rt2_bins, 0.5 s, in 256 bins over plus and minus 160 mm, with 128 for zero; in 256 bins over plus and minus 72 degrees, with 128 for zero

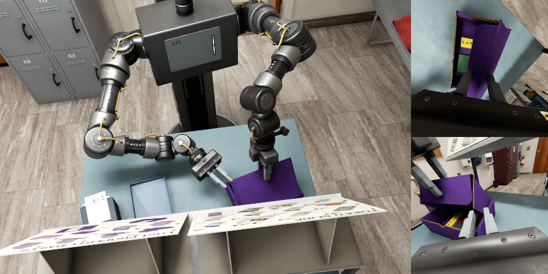R 635 -37 108, 86 50 -15, 51 -86 4, 20. L 661 87 163, 26 -5 -96, 96 10 26, 36. Base. Camera 1203 -175 1279, -55 9 -83, 27 96 -8

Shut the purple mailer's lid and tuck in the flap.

0 116 119 130 128 128 145 209 128 128 128 128 128 128 173 128 128 128
